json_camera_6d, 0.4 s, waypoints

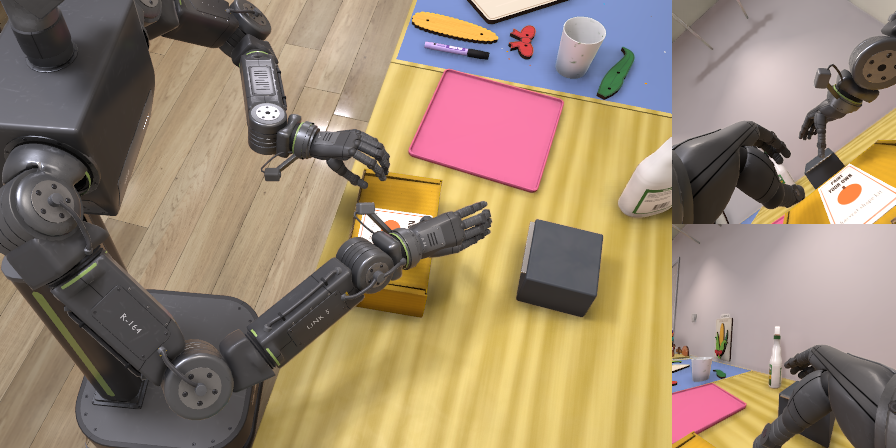R 195 -16 1141, 42 -26 87, 86 -21 -47, 81, tips 11 -9 103, 17 89 104, 3 89 105, -11 90 102, -24 88 86. L 62 -78 1183, 72 60 35, -61 30 73, 36, tips 13 -14 105, 18 -63 106, 4 -63 106, -11 -63 102, -23 -66 92. Base. Camera 1091, 0 -57 -82
{"right": {"position": [0.195, -0.016, 1.141], "rotation": [-0.303, -0.944, -0.132, 0.855, -0.208, -0.474], "gripper": 0.081, "thumb": [0.011, -0.009, 0.103], "index": [0.017, 0.089, 0.104], "middle": [0.003, 0.089, 0.105], "ring": [-0.011, 0.090, 0.102], "little": [-0.024, 0.088, 0.086]}, "left": {"position": [0.062, -0.078, 1.183], "rotation": [-0.338, 0.738, -0.584, -0.611, 0.300, 0.732], "gripper": 0.036, "thumb": [0.013, -0.014, 0.105], "index": [0.018, -0.063, 0.106], "middle": [0.004, -0.063, 0.106], "ring": [-0.011, -0.063, 0.102], "little": [-0.023, -0.066, 0.092]}, "base": [0.000, 0.000, 0.000]}

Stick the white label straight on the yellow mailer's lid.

{"right": {"position": [0.151, 0.036, 1.056], "rotation": [-0.305, -0.943, -0.134, 0.855, -0.209, -0.474], "gripper": 0.081, "thumb": [0.013, -0.010, 0.103], "index": [0.017, 0.088, 0.105], "middle": [0.003, 0.089, 0.105], "ring": [-0.011, 0.090, 0.102], "little": [-0.024, 0.088, 0.086]}, "left": {"position": [0.044, -0.154, 1.202], "rotation": [-0.337, 0.739, -0.584, -0.610, 0.301, 0.733], "gripper": 0.081, "thumb": [0.012, 0.010, 0.103], "index": [0.018, -0.087, 0.105], "middle": [0.004, -0.089, 0.105], "ring": [-0.010, -0.088, 0.103], "little": [-0.023, -0.086, 0.087]}, "base": [0.000, 0.000, 0.000]}
